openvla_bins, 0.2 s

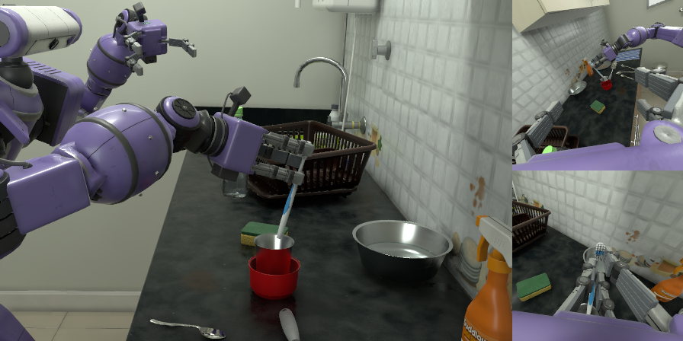R 71 -16 1003, 81 22 54, 49 26 -83, 8. L -212 -273 1358, 50 50 -70, -86 22 -45, 128. Camera 505, 3 -96 -28

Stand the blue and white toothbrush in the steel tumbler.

124 150 133 128 128 128 0 128 128 128 128 128 128 255
